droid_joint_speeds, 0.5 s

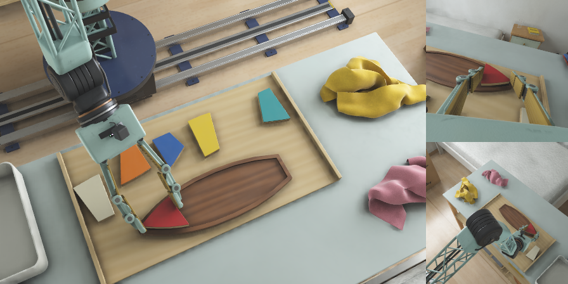R joints 12 54 116 155 44 6, 965 -97 865, 80 13 -59, 16 -99 0, 84. Torso joints 144. Camera 1269 -149 1804, -38 23 -89, 45 89 4

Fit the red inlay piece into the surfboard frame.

[0.00, 0.01, 0.00, 0.00, 0.01, 0.00, 0.58, 0.000]
